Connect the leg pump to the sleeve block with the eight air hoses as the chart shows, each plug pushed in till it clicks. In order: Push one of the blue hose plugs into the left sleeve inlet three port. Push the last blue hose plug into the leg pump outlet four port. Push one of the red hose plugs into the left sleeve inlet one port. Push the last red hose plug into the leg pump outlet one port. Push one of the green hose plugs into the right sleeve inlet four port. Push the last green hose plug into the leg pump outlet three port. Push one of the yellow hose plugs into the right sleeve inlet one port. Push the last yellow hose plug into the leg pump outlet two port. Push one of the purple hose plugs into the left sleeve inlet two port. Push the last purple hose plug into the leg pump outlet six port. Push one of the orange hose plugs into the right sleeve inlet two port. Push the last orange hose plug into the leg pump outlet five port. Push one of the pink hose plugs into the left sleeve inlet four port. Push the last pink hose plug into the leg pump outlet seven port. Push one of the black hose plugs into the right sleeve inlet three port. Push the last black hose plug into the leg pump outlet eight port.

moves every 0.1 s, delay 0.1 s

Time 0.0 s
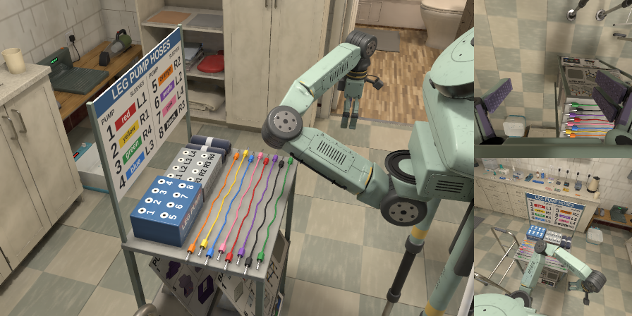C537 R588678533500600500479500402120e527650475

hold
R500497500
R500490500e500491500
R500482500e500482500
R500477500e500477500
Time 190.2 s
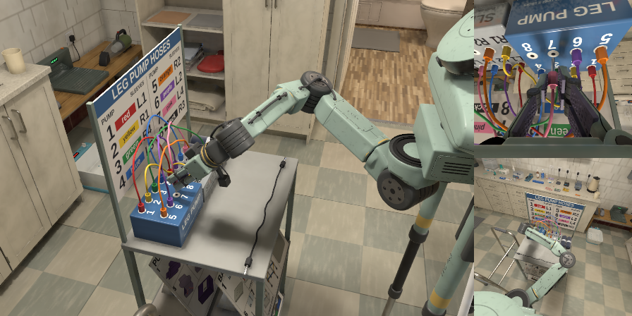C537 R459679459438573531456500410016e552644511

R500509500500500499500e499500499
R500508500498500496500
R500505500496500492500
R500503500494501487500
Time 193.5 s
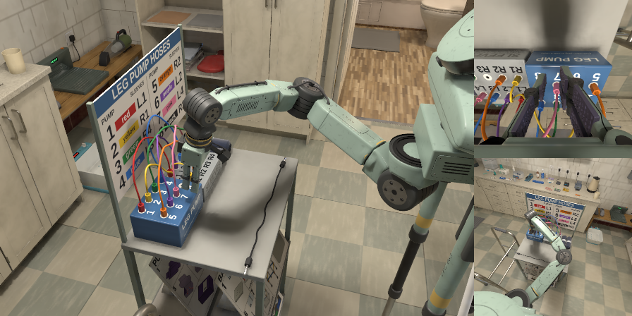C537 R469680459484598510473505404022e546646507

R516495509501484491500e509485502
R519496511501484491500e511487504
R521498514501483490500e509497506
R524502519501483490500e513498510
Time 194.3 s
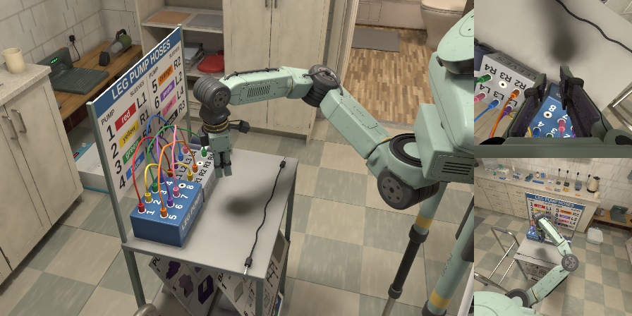C537 R489680474508599510524508403022e557640514

R531507529501484491500e526493512
R532507530501484491500e524500513
R531508530501483490500e524497510
R530508529501484490500e526490507
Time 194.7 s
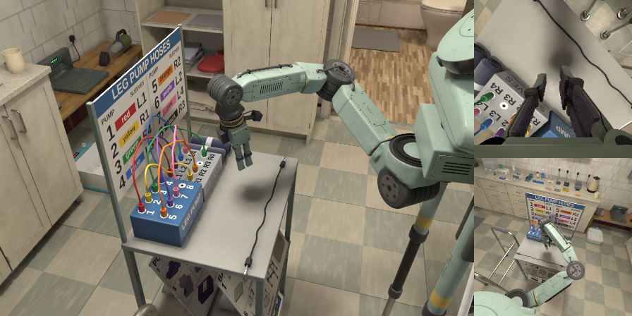C537 R503684486518597515549504413022e569639520

R531507529501484490500e525495508
R532507529501483490500e525500509
R532508530501483490500e528492505
R531508529501484491500e529490503
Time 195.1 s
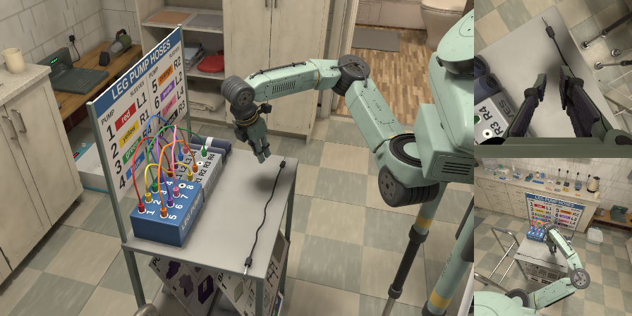C537 R517687499528594522569496428022e580637523

R532507529501484491500e528497505
R529509527501484491500e524505507
R525511524501485491500e520506506
R518516520501486491500e513507505
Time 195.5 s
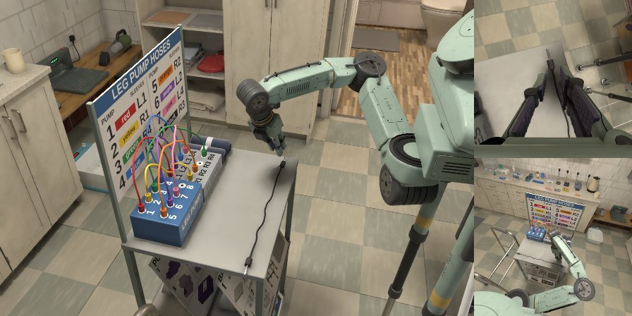C537 R531691511534589530584486447022e593635525

R510519514501487493500e505499500
R502521508501489494500e498493497
R498519504501492495500e492496497
R496515502501494497500
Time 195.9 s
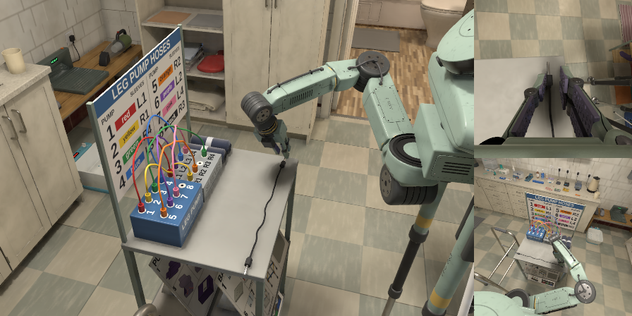C537 R534699517537585537590478462022e596636526

R497511501500496499500
R498505500
R499502499500500500500
hold
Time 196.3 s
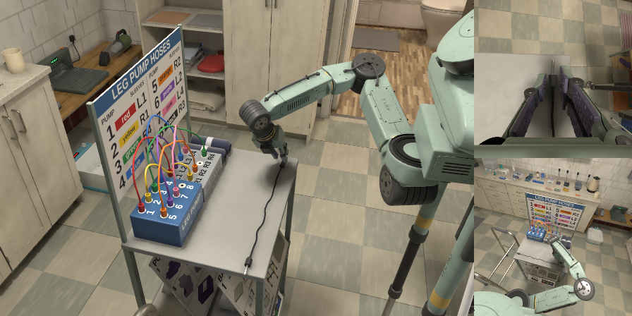C537 R533703517537584539591476467022e593637526

R500500500
hold
R501503500
R502506499
R503510499
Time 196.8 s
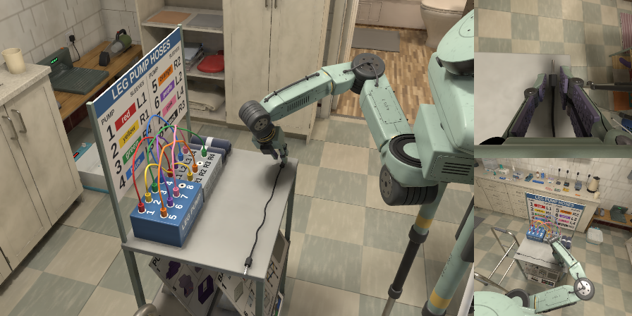C537 R533704517537584539591476466022e593637526

R503512499
R502511499
R501508499
R501506499
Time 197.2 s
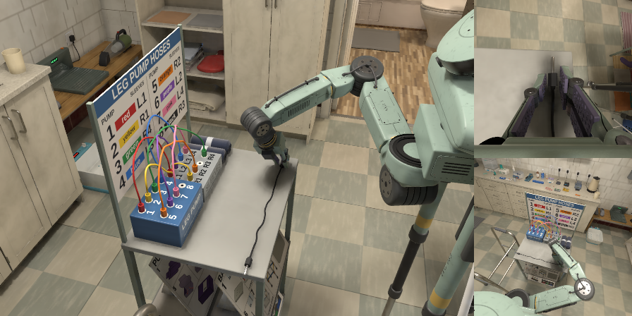C537 R534709517537584540591476466022e593640527

R501504500
hold
hold
R500501500500500500491
hold
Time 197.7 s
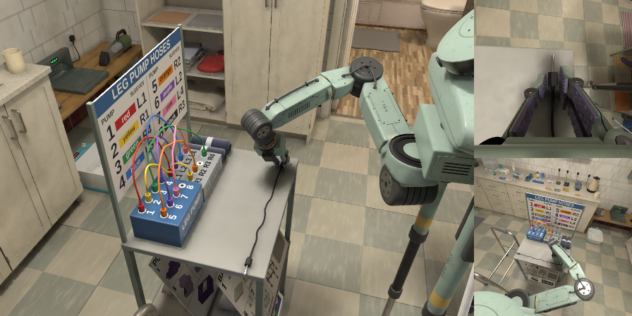C537 R535710516537584539591476466021e593641528

hold
hold
hold
R500500500500500500495
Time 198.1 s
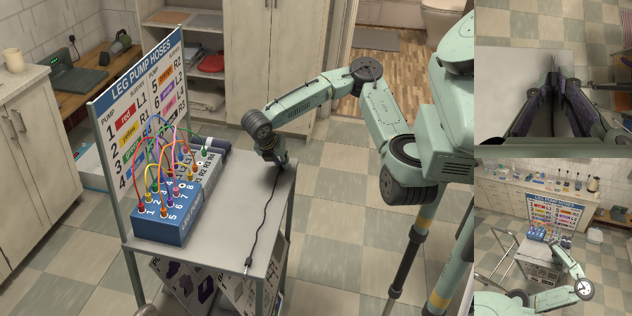C537 R535710516537584540591476466016e593641528

hold
hold
R500496501499500501490
R501491502498502503500
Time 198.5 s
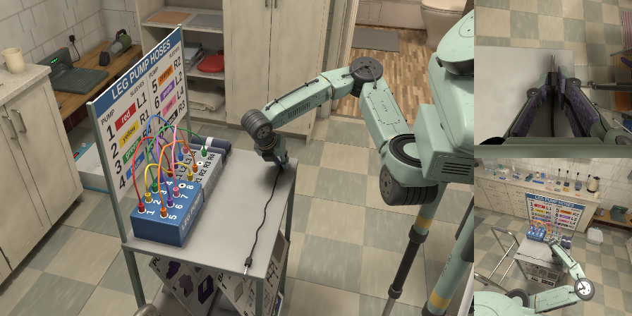C537 R535710516537584539591476466016e593641528

R501483503497504505500e516492499
R501477504495505507500e520490498
R499472505494507509500
R497470505493508511500
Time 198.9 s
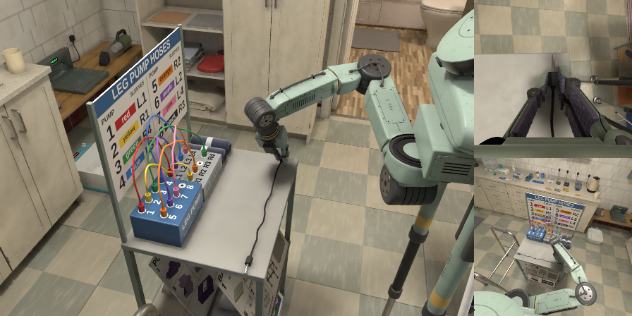C537 R535703517532588534591481463015e600638527

R494470504492509512500
R492471503492509512500e516498499
R489472502492509512500e513498499
R488471502492510513500e512500499
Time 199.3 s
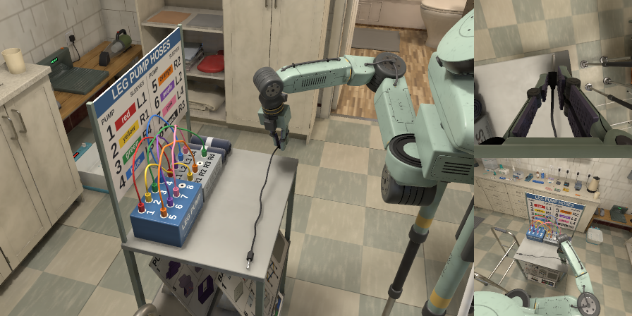C537 R532690519519596520588492453015e609637527

R488472501492510513500e511502500
R488473501491510513500e511502500
R487475501491510514500
R486478500492510514500
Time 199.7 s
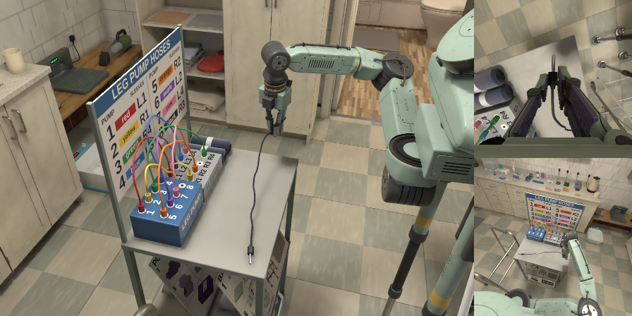C537 R527678520502600506580502440015e614637527

R483484497492509513500
R480491495491509513500
R477498493491510514500
R475502491492510514500e504516505
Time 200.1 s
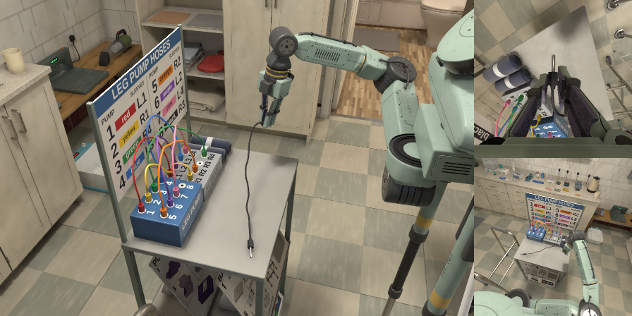C537 R520670519482598495569509429015e616641528

R474504490492510514500e504515504
R475505490491509513500e504518505
R475506490491509514500e504520505
R475505491492510514500
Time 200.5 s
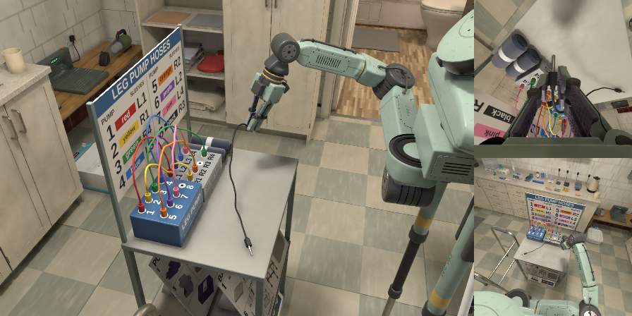C537 R509672515461591487556512418015e617648530

R475505490492510514500
R475506490492509514500
R475507490491509514500e502520503
R475507489491510514500
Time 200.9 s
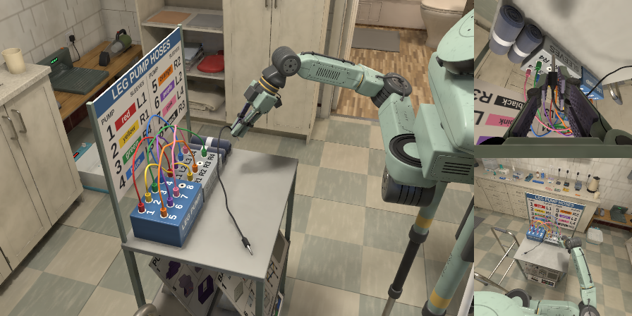C537 R497674511441579484540512409015e618657532

R475509490492510513500
R474512491492510513500
R474516493492509513500
R474518494493508512500e496522502
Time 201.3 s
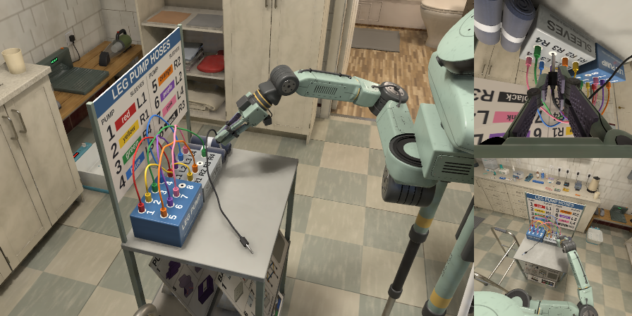C537 R486678507425564485525506403015e617665533

R476517494495507510500
R480515495496505507500
R485510497
R490505499500501501500
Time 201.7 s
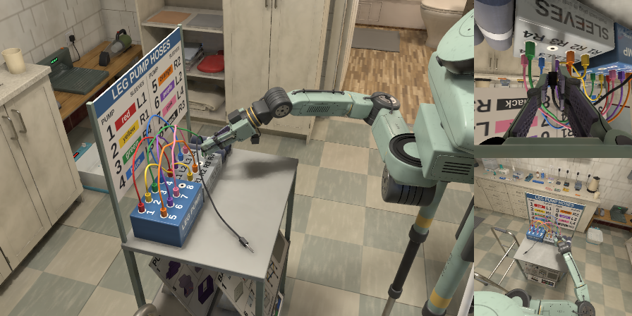C537 R476685504415551488514500401015e613674534

hold
R499501500
hold
hold
R500503500501500501500
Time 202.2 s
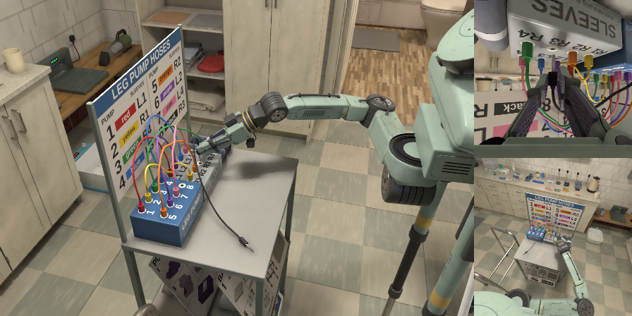C537 R473686504414550489513500401015e611675534

R500506500
R500508501501500501500
R500509501501500499500
R500507500502500494500e495486501
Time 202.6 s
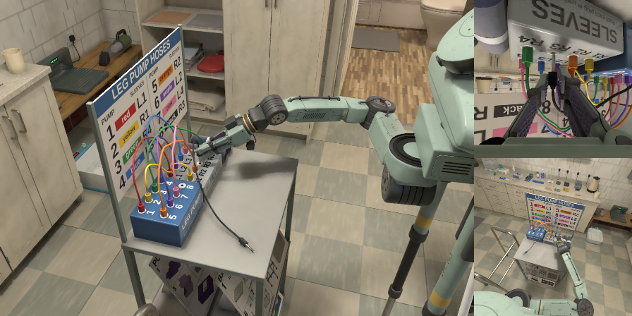C537 R473688504414549489513502401015e612677534

R500504500503500488500
R500501500503500483500
R500500500502501481500
R500500500503501481500
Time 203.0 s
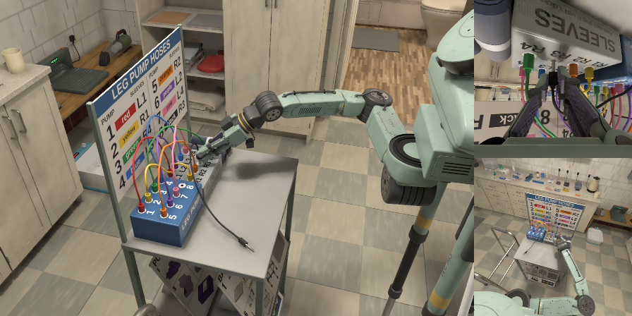C537 R473690504422562491514503401014e606667534

R500501500503501481500
R500501500503501481500e469468491
R500502500503501481500
R499502500503500481500
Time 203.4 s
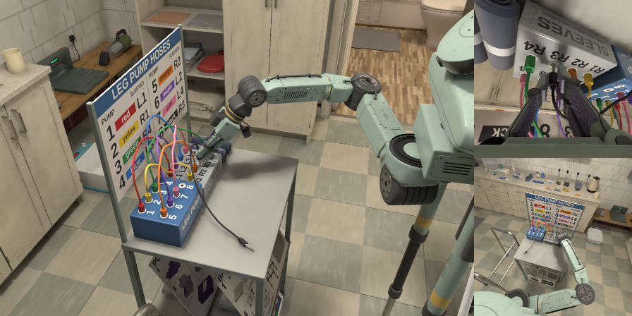C537 R473690504443582494513502401014e594654531

R499503500503500481500
R499506500503501484500
R500508500502501489500
R500512500501500494500
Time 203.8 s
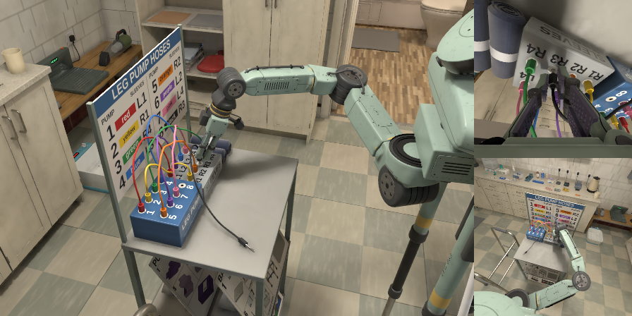C537 R472690504465594498513502401014e580646527

R500518500e496504500
R500520500500500498500e499505501
R499519500e498506501
R499513500e498503500
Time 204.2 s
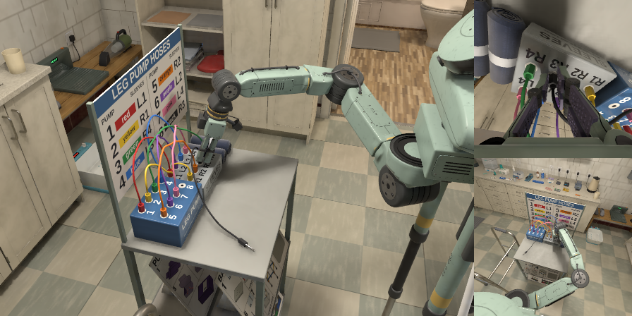C537 R472693504470595498513502401014e578646526

hold
hold
hold
R499507500
R499502500500500498510
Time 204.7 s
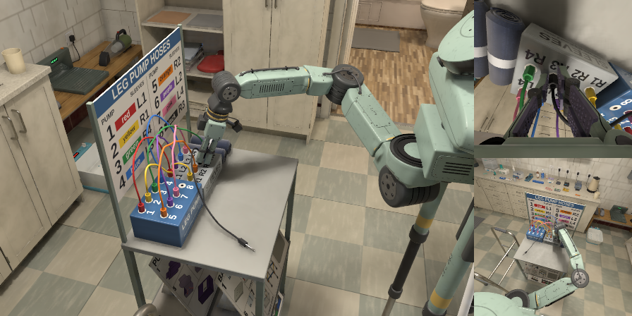C537 R472694504469595499513503401014e578646526

R499501500500500499508
hold
hold
R501500500
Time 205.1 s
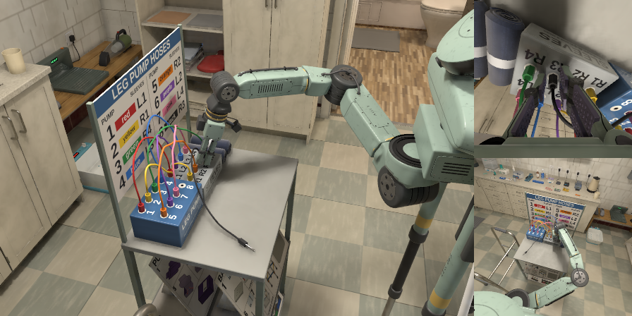C537 R472694504470596499513503401022e578646526

R503498501
R507495501
R512490501499501499500
R516486500498502497500
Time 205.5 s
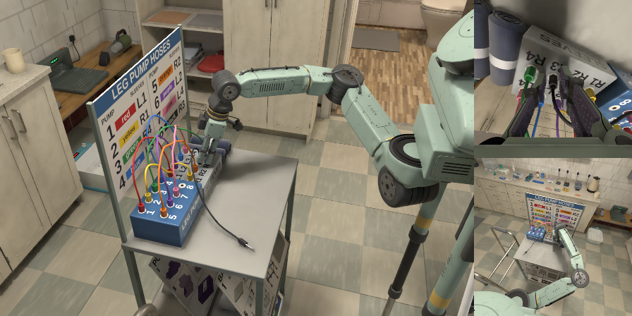C537 R474693504470596499513503401022e579645526

R519483497497503494500
R521482494495505492500e504487497
R520482490493508490500e500486495
R520484486491509487500e493487493
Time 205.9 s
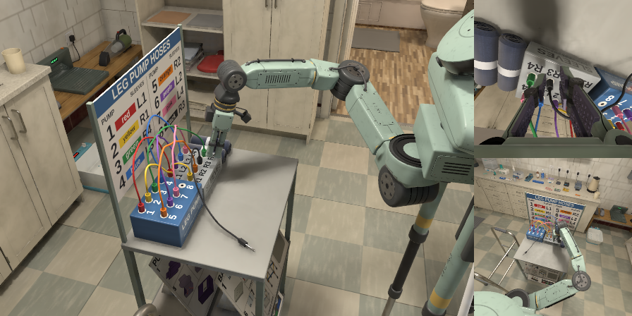C537 R482686503477597495508497400022e582641526

R518489478491509486500
R516494471491510486500
R515500462491510486500
R514506457491509486500e486500495
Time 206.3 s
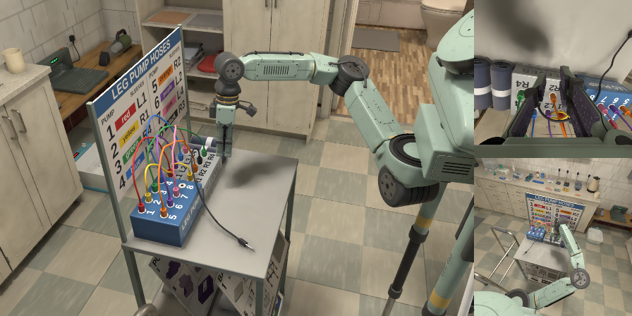C537 R490680494495599484492484402022e579637523

R513509453492508487500e486500495
R513509452492509487500e483511498
R513510451491509487500e482520500
R514511451491509487500
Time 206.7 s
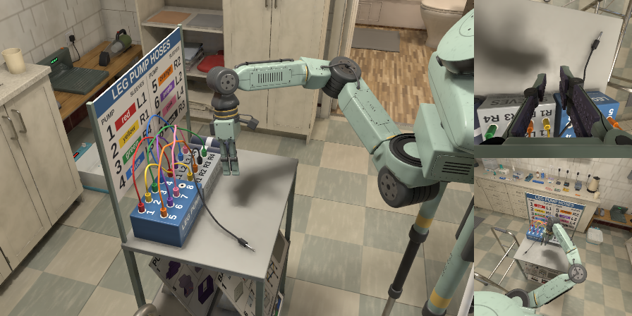C537 R495683474511595472475475406022e573639521

R514510452491509488500
R514510450491509487500
R512512454491508488500e486511497
R510514460492508489500e488510497
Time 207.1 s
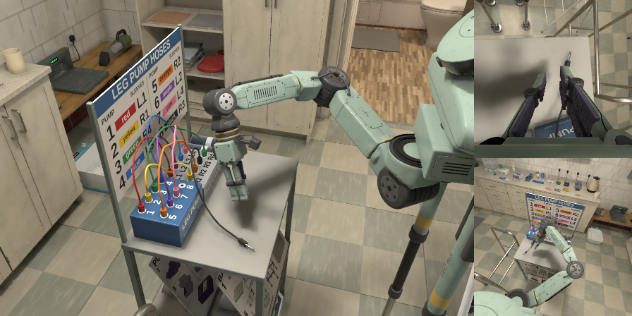C537 R501688452524587457457470415022e566645521

R507518468493508490500e488515498
R501521480494506492500e491518500
R497522490494505494500e493519501
R495521498496504495500
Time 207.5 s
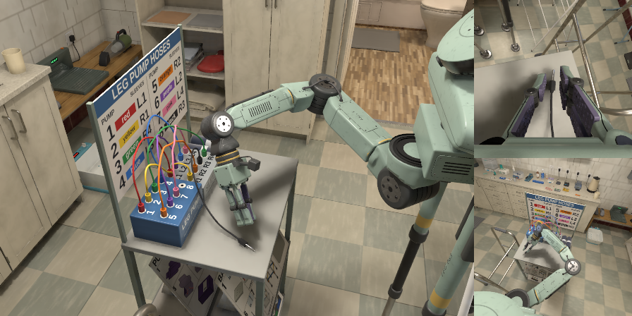C537 R504695438531578446444469423022e561651520

R495516501498502497500
R496511501499501499500
hold
hold
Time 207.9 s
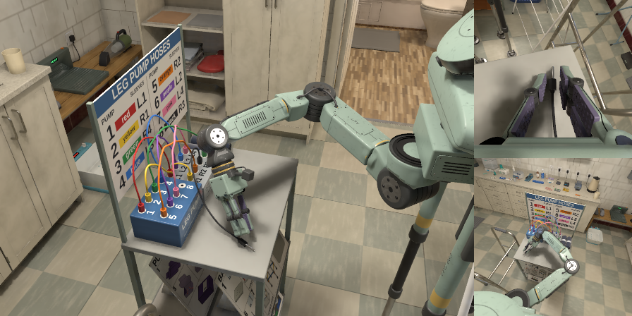C537 R502703437533574442439469427022e559657520

R500500500500500500500
hold
hold
R499503500
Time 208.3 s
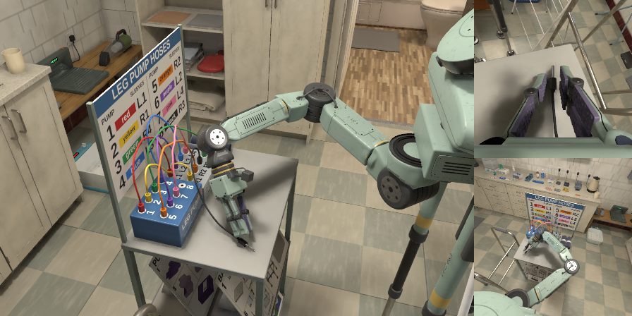C537 R502703437533574441439469427022e559657520

R498507499
R497510498
R497512498
R497511499
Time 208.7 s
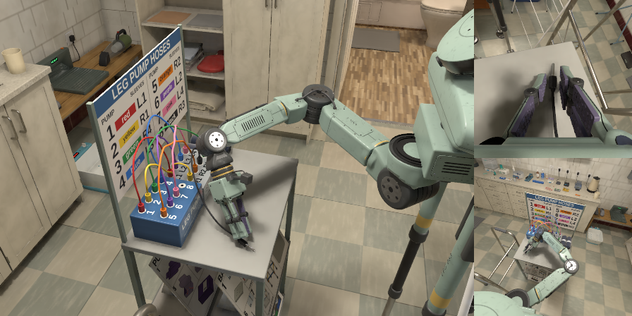C537 R501706437533574441439469427022e558659520

R498508499
R498505499
R499504499e499498499
hold
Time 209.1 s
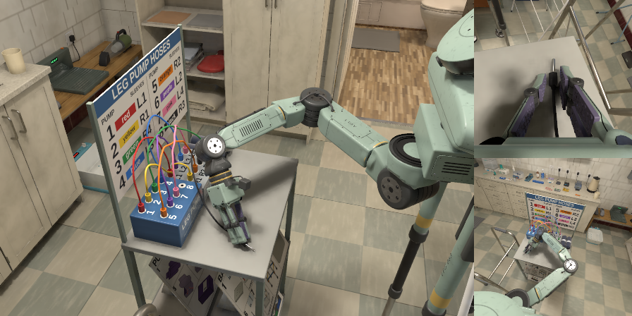C537 R500709437533574441439469427022e557661520

hold
hold
R500501500500500500490
hold
hold
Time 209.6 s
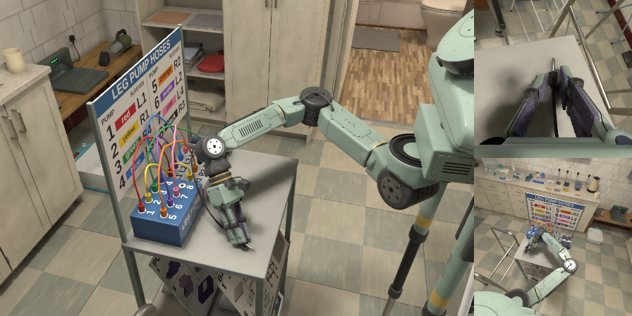C537 R500710437533574441439469427022e557660519

hold
hold
hold
R500500500500500500496
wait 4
R500496500501500501490
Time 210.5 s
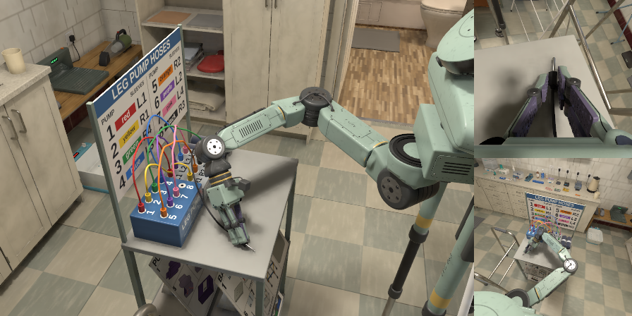C537 R500710436533574441439469427015e557660519

R501490499502500502500
R502483499504500504500
R502477499505500506500
R500471500507501508500
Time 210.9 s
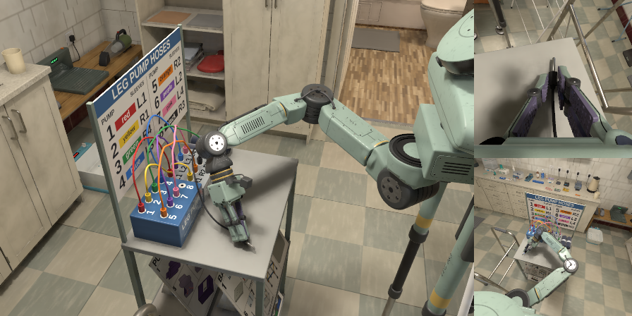C537 R500706436531577444440470426015e558657519

R498467501509500509500
R494466503511500511500e504477495
R490467505512500513500e501485495
R487468507512500513500e499486494
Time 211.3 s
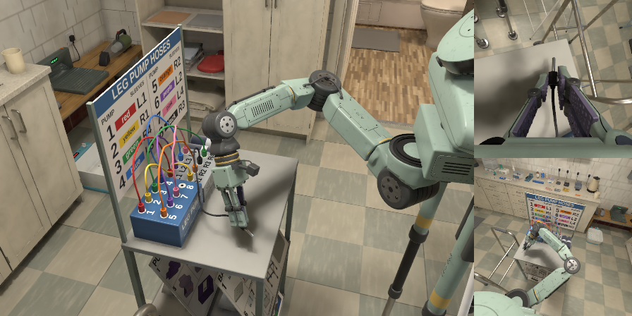C537 R499692437519587455444472422015e561645518

R486469507513500513500e498485493
R486472508513500514500e498487493
R486476510513500514500e497491494
R485481513513501514500e498494496
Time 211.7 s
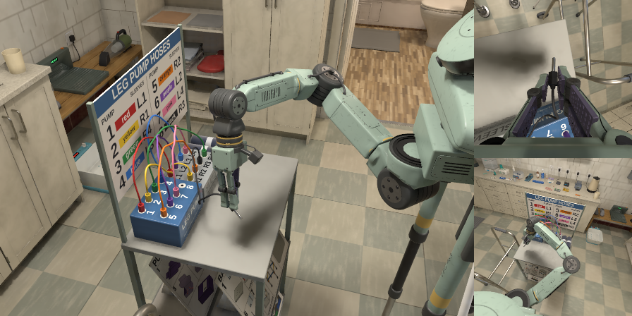C537 R494679440500596473449477417015e560640515

R484487515513501514500e502491497
R484492518513500514500e501498500
R484494519513500514500e502501502
R484496520513500514500e505496501
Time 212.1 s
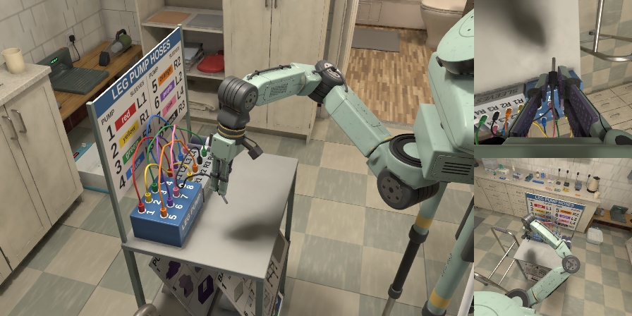C537 R487672447480598492453483413015e560637514

R484496520514500514500e504499502
R484496520513500514500e501506503
R483498520513501514500e504503504
R482502520513501514500e506499503
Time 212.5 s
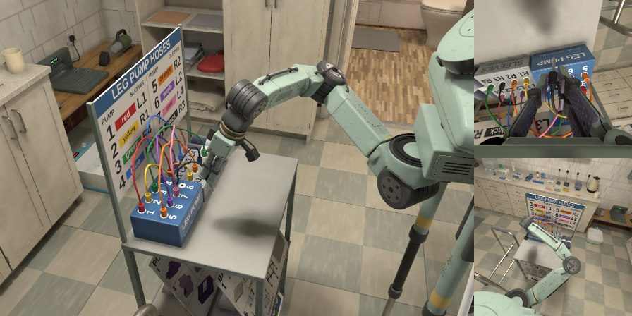C537 R480670456460591511456491411015e561638515

R482505518512500513500e502506504
R480510516511500512500e495516504
R478514514510500510500
R478515511508500508500
